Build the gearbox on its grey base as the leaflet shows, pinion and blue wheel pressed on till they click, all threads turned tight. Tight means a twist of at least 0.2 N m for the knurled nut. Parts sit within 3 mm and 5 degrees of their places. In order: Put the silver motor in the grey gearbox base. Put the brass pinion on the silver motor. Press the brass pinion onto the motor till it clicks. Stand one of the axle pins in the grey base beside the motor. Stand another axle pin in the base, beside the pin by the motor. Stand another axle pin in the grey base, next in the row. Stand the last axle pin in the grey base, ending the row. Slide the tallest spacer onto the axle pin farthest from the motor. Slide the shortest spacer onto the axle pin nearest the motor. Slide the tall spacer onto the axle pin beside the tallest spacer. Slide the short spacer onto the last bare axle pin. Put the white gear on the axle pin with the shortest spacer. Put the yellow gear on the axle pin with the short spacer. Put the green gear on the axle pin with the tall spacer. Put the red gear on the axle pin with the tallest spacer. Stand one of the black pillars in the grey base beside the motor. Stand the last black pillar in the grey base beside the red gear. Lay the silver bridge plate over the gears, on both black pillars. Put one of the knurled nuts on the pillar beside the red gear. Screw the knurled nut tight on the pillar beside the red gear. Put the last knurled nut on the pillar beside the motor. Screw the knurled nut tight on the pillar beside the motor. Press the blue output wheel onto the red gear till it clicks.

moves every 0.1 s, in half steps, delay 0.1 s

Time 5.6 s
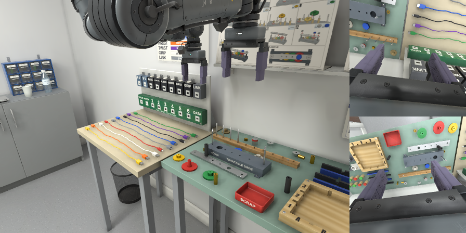C520 R545529404500600500431500573094e483489340 L518547488500600500431500573094e436487449

hold
B499501504
B496502514
B492504528
B488506541
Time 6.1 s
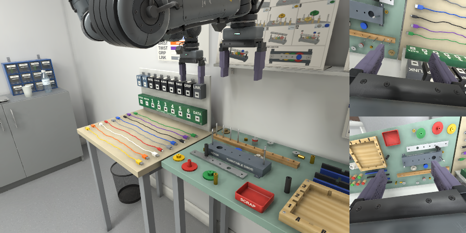C520 R544529406500600500429500571094e483489341 L514547490500600500429500571094e434487448

B485508553
B483509562
B481510568
B480510571
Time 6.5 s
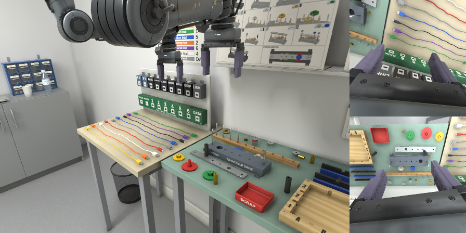C520 R531529420500600500418500558094e483489344 L488547497500600500418500558094e418487443

B480510572
B480510571
B481509566
B484508558
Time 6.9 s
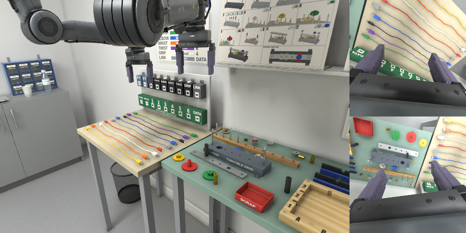C520 R510529435500600500407500536094e481489351 L449547499500600500407500536094e393487429

B487507548
B490506537
B493504524
B497501511
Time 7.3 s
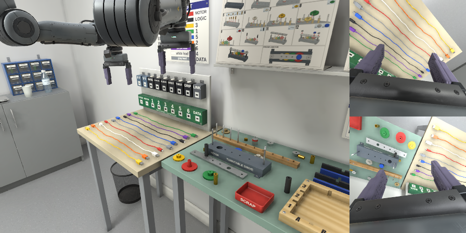C520 R499529440500600500403500526094e480489353 L431547497500600500403500526094e384487421

hold
hold
hold
hold
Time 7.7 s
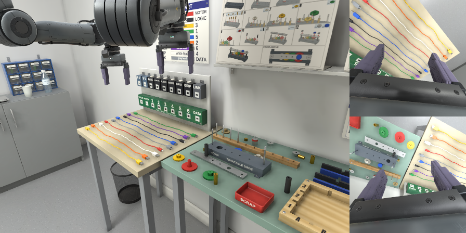C520 R499529441500600500403500525094e480489353 L431547497500600500403500525094e383487420

R500502500 L500502500
R500510500e500510500 L500508500e500510500
R500520500e500522500 L500520500e500522500
R500530500e500532500 L500530500e500532500
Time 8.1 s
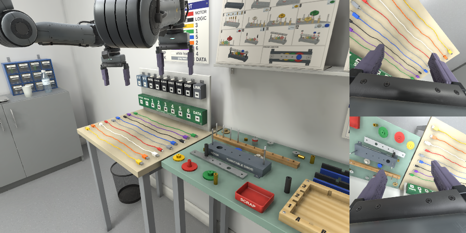C520 R499531441500600500403500525094e480490353 L430549497500600500403500525094e383488420

R500538500e500538500 L500540500e500538500
R500548500e501542498 L500548500e500542500
R500554500e503542497 L501552498e500542500
R500548500e503540499 L500546500e500540500
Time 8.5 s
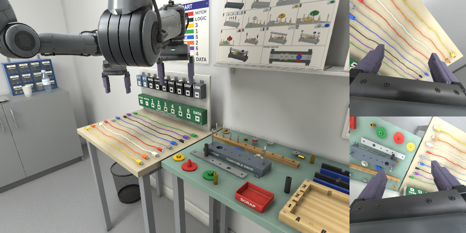C520 R499540441500600500403500525094e480498353 L430558497500600500403500525094e383496420

R500540500e500540500 L500542500e500540500
R500540500e498540499 L500540500e500540500
R500538500e500540500 L500538500e500540500
R500538500e500540500 L500540500e500540500
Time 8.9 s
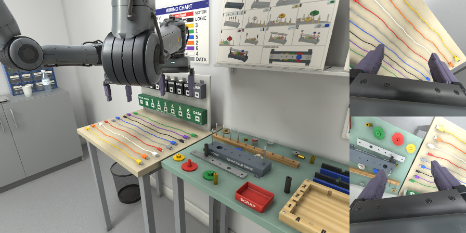C520 R499550441500600500403500525094e481507353 L430568497500600500403500525094e383505420

R500538500e500540500 L500538500e500540500
R501540498e500540500 L500538500e500540500
R500540500e500540500 L500540500e500540500
R500538500e499540502 L500540500e500540500
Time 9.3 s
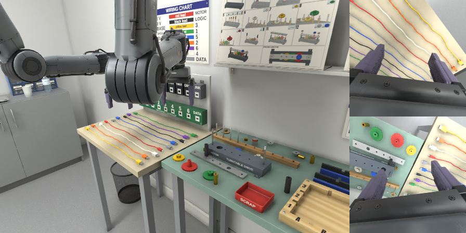C520 R499558440500600500403500525094e481516353 L430577497500600500403500525094e383514420

R500536500e499540502 L500538500e500540500
R500540500e500540500 L500540500e500540500
R500542500e500540500 L500542500e500540500
R500540500e500540500 L500540500e500540500
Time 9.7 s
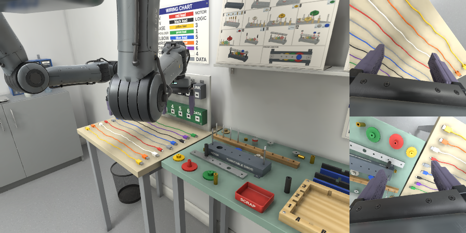C520 R499567441500600500403500525094e480525353 L430586497500600500403500525094e383523420

R500538500e500540500 L500538500e500540500
R500538500e500540500 L500538500e500540500
R500534500e499540502 L500534500e500540500
R500526500e497538503 L500524500e501538498
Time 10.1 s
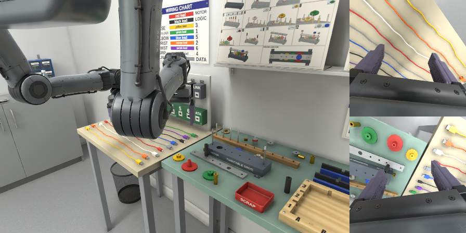C520 R499577440500600500403500525094e480536353 L430595497500600500403500525094e383534420

R500514500e499524502 L500514500e501524498
Re500506500
hold
hold
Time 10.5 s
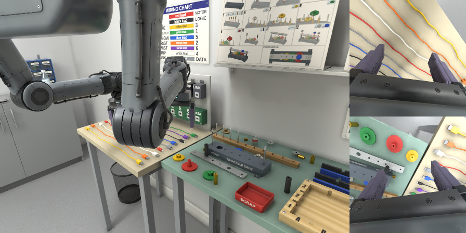C520 R499578440500600500403500525094e480539353 L430597497500600500403500525094e383537420

hold
L500500500
R517500505500506500500
R550502516503520499500
R573506523503532499460
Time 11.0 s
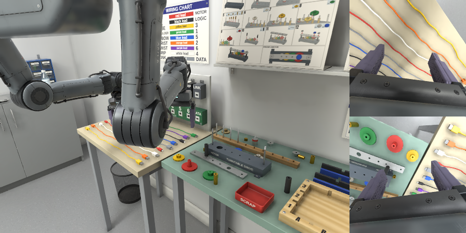C520 R500578441500600500404500526094e480539354 L430597497500600500403500525094e383536420

R582512522503534499460
R582516522503534499460
R582520522503534497460
R584520522503534497470
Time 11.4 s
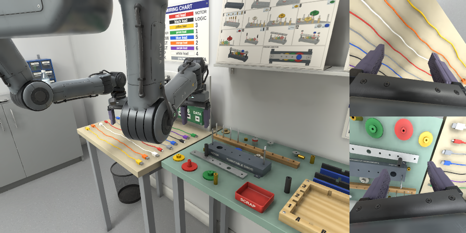C520 R517581445501600502413500550073e483540362 L430597497500600500403500525094e383536420

R584518522503534497500
R584518522503534497500
R584518522501534496500
R584520522502534494500
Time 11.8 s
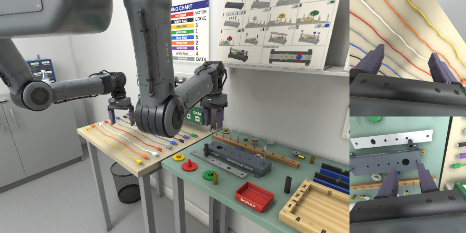C520 R536585450503600504429500570043e490540370 L430597497500600500403500525094e383536420

R582520522504534495500
R582522520503534497500
R582522522501534496500
R584524522501534496500
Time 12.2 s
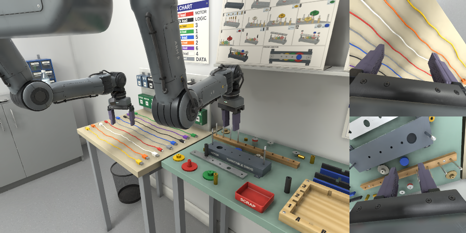C520 R554590455506600504450500587043e499539378 L430597497500600500403500525094e383537420

R582532522501534496500
R572538524501532496500
R557542531501526496500
R548538541501524496500
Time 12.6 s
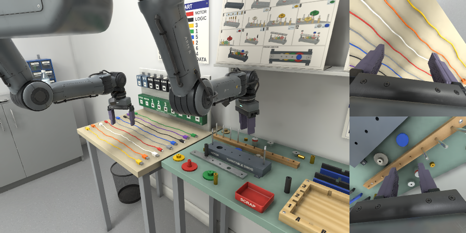C520 R572597460509600502474500597043e509535389 L431597497500600500403500525094e383537420

R547524549501528496500
R541510542500524496500
R522502522
R506502502501502498500
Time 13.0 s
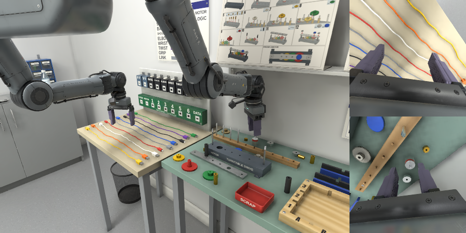C520 R582602469512599501493500600043e518527402 L431597497500600500403500525094e383537420

R497502497
hold
R499506504
R497520501
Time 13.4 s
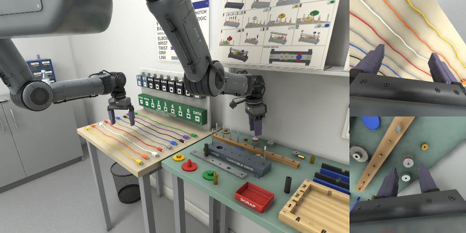C520 R583603469513599501494500600043e519527403 L430597497500600500403500525094e383536420

R497534501
R498540499
R500534500
R500520500
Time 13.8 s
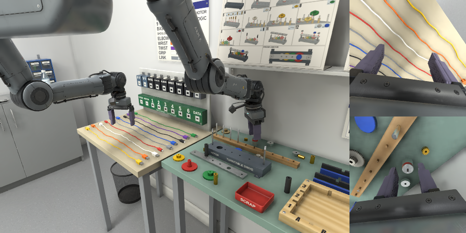C520 R582610469512599501494500600043e520525405 L430597497500600500403500525094e383536420

R500508500
hold
hold
R500500500500500500460
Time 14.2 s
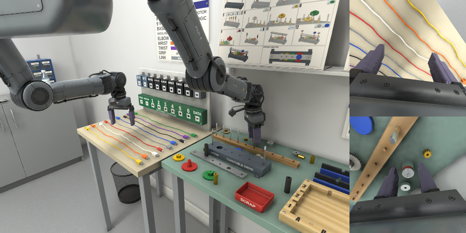C520 R582612470513599501494500600043e520525406 L430597497500600500403500525094e383536420

R500500500500500500460
R500500500500500500460
hold
R500500500500500500461
hold
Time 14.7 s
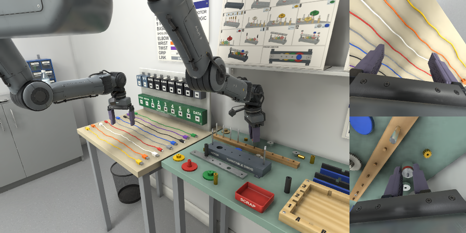C520 R582612470513599501494500600024e520525406 L430597497500600500403500525094e383536420

hold
R500490500
R496478499
R478458480500510500500
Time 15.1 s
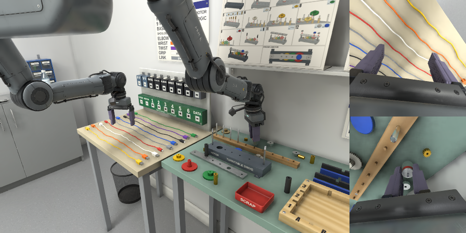C520 R582610469513599501494500600023e519526404 L430597497500600500403500525094e383536420

R455440463500520500500
R438442460499524502500
R434450472499524502500
R423466476500526500500
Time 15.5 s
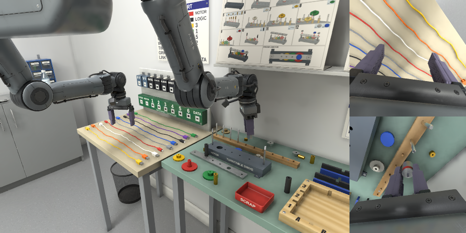C520 R570597462512599499510499599023e510534391 L430597497500600500403500525094e383536420

R408486472500530500500
R399506466499534502500
R403516468497534501500
R416522473497530501500
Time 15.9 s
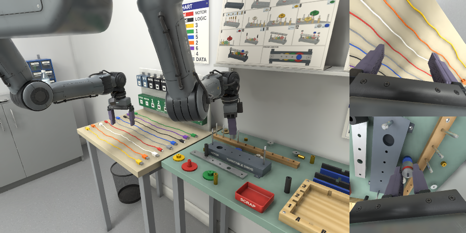C520 R550597456512599496534499594023e505538379 L430597497500600500403500525094e383536420

R431526479499524502500
R459518488500514500500
R486506497
hold
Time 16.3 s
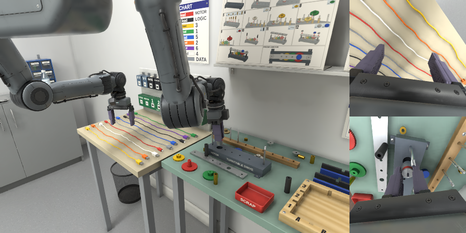C520 R540601453511599495545500590023e502539376 L430597497500600500403500525094e383536420

hold
R500512500
R499522502
R499518504
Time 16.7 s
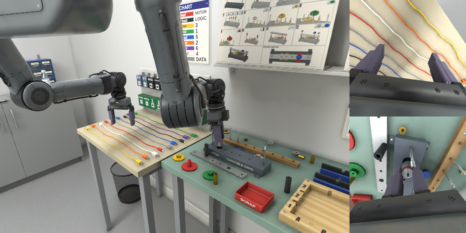C520 R540602453511599494545500590023e502539376 L430597497500600500403500525094e383536420

R499510502
R503508499
R501510498
R500506500
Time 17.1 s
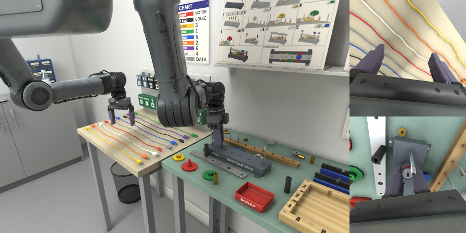C520 R540605453511599495545500590023e500539377 L430597497500600500403500525094e383536420

hold
hold
hold
R500510500
R500522500
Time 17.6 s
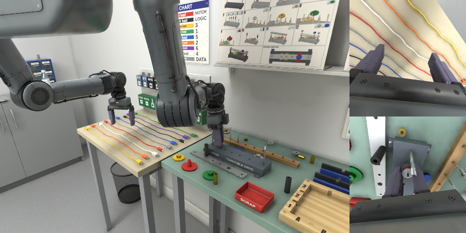C520 R540605453511599495545500590023e499539377 L430597497500600500403500525094e383536420

R499520502
R500510500500500500510
R502504501500500500509
hold
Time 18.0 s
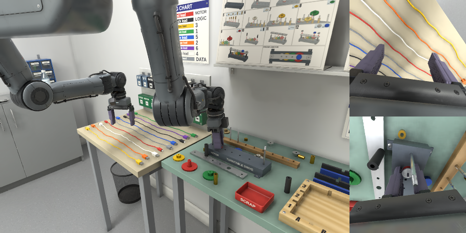C520 R540609453511599494544500590023e497539379 L430597497500600500403500525094e383536420

hold
R500500500
hold
R498494499
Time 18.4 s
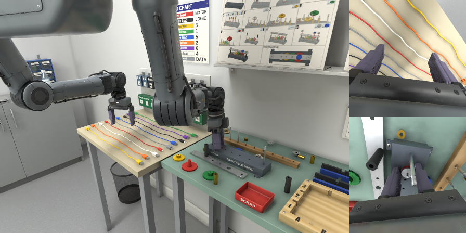C520 R540609453511599494544500590032e497539379 L430597497500600500403500525094e383536420

R500462500
R504432501500496500500
R521440513500474500500
R538464524500450500497
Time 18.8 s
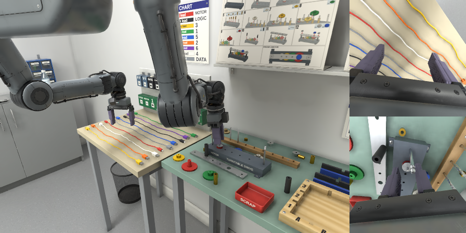C520 R540601453511599495543500590032e501539376 L430597497500600500403500525094e383536420

R544482530500440500500
R544490530500438500500
R542494530500438500500
R544494530502438501500
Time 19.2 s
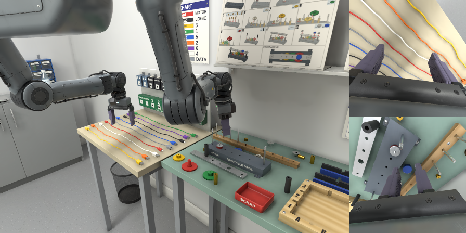C520 R550596460512599500496500600029e503538381 L430597497500600500403500525094e383536420

R544494530502440501500
R544492530500440500500
R543494528500438500500
R544502530501440498500
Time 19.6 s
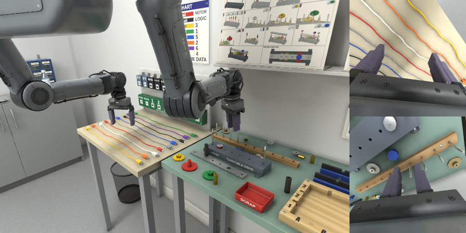C520 R559595466510599505457500590029e505537387 L430597497500600500403500525094e383536420

R549532539501442498500
R555558550500448500500
R553564551502470501500
R547558544
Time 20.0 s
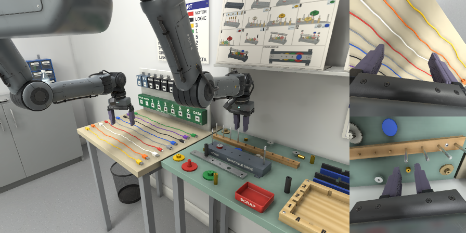C520 R569602474507599509422500563029e512531398 L430597497500600500403500525094e383537420

R526538526
R510512508
R501502498500500500500
hold
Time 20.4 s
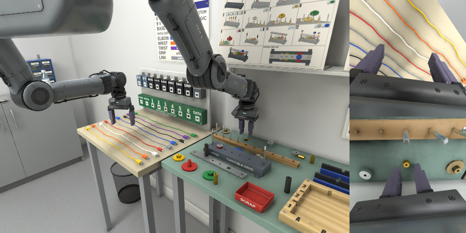C520 R576610481507599510420499560029e521524407 L431597497500600500403500525094e383536420

R502502501
R501514498
R500528496
R500530496
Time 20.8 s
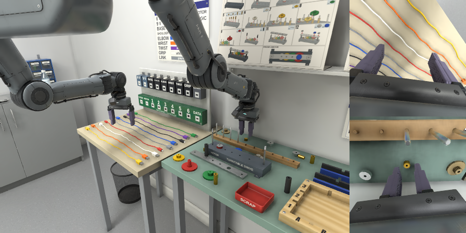C520 R576611480507599510420499559029e521523408 L430597497500600500403500525094e383536420

R501522498
R500514500
R500510500
hold
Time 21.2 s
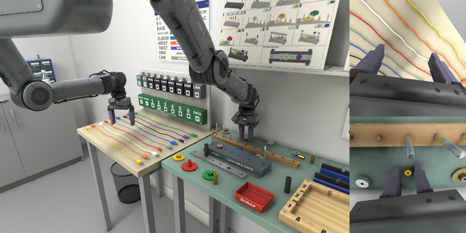C520 R576616480507599510420499560029e523521410 L431597497500600500403500525094e383536420

hold
R500500500501500498471
hold
hold
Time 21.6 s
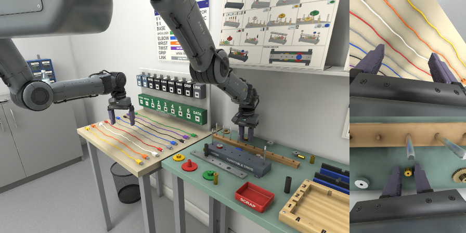C520 R576617480507599510420500560029e523521410 L431597497500600500403500525094e383536420

R500500500
hold
hold
hold
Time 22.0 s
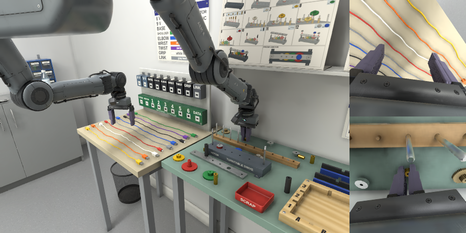C520 R576617480508599510420500560011e523521410 L430597497500600500403500525094e383536420

R500490500
R498478499
R490460494
R478444485503500497500
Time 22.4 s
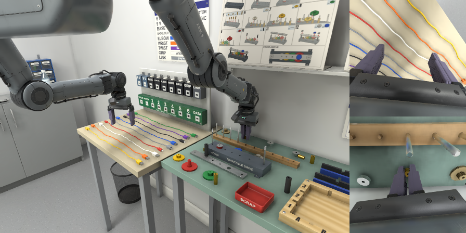C520 R575612479508599511420500560011e520525406 L431597497500600500403500525094e383536420

R468432477507500494500
R462426472512500492500
R453432466514500491500
R437458453512500492500
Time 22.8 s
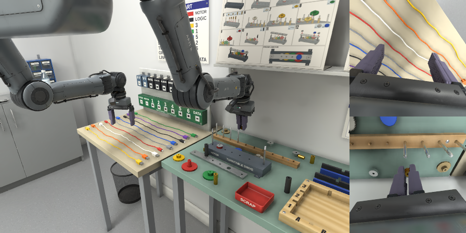C520 R568598475513598517420500560011e510533394 L430597497500600500403500525094e383536420

R422486441
R417508437499500504500
R417520437490500509500
R417528437482500512500
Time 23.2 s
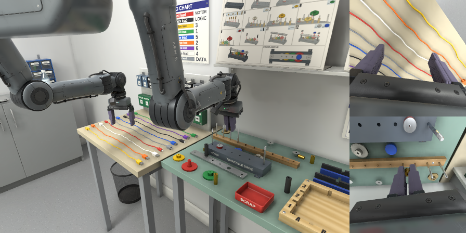C520 R549596460513597518420499560011e494540373 L430597497500600500403500525094e383536420

R433526447482500512500
R465516473489500506500
R491504494
hold
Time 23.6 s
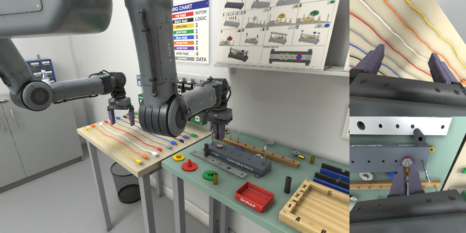C520 R540600453508599510420500560011e491540369 L430597497500600500403500525094e383536420

hold
R498514499
R501524498
R501520498
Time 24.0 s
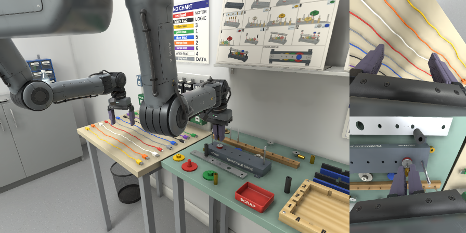C520 R540602453508599510420500560011e491540369 L430597497500600500403500525094e383536420

R500510500
hold
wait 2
R501502498
R501506498
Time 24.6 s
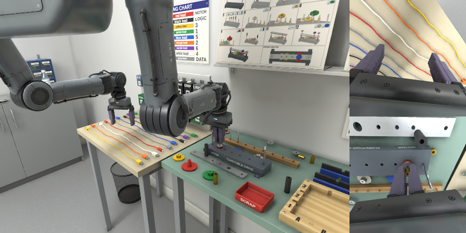C520 R540604453508599510420500560011e492540369 L430597497500600500403500525094e383536420

R500508500
R500508500
R500508500
hold
